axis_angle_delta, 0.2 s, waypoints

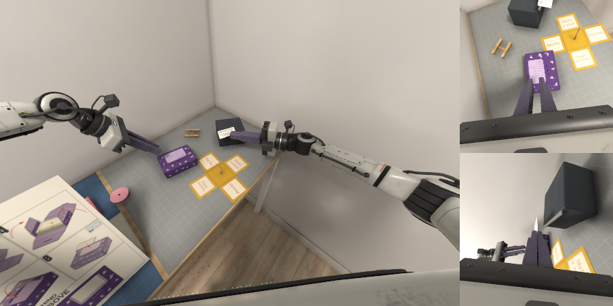R 603 -72 958, 46 87 -16, -4 -16 -99, 0. L 557 220 959, 25 -48 -84, -89 -46 0, 14. Base. Camera 148 -8 1364, 66 -7 -75, -11 -99 0

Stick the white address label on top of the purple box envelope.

right position: -1.4 5.1 1.0; rotation: -0.72 -0.26 0.64 8.5; gripper: 0.0
left position: 0.0 0.0 0.0
base: 0.0 0.0 0.0
